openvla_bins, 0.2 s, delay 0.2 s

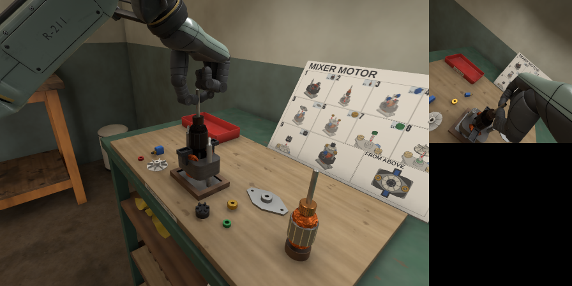R -29 -80 490, 3 88 47, 73 -34 59, 0, tips 22 44 128, 25 65 130, 8 53 77, -14 50 70. Camera 350, 2 -90 -43

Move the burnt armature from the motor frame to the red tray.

128 119 123 128 128 128 0 128 128 128 128 128 128 128 128 128 128 128 128
